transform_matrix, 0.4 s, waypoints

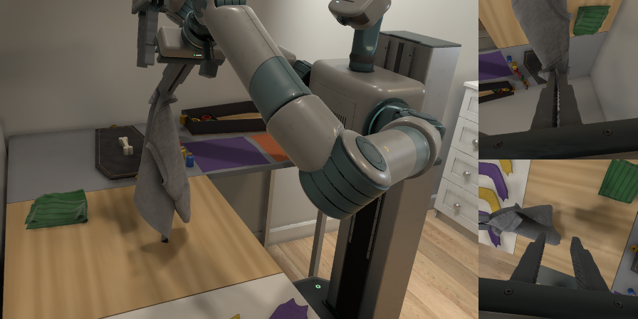R 573 -134 1177, 17 34 -92, 10 -94 -33, 40. L 566 28 1159, 16 -68 -71, 99 12 11, 5. Base. Camera 804 915 1423, -38 -82 -42, -92 40 6
right matrix: 0.981 0.099 0.167 0.573 0.037 -0.938 0.344 -0.134 0.191 -0.331 -0.924 1.177; gripper: 0.040
left matrix: -0.010 0.987 0.157 0.566 0.722 0.116 -0.682 0.028 -0.691 0.107 -0.714 1.159; gripper: 0.005
base: 0.000 0.000 0.000

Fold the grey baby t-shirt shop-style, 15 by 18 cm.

right matrix: 0.985 -0.072 0.159 0.572 -0.139 -0.876 0.461 -0.175 0.106 -0.476 -0.873 1.200
left matrix: -0.011 0.987 0.160 0.565 0.722 0.118 -0.682 0.027 -0.692 0.108 -0.714 1.195; gripper: 0.000
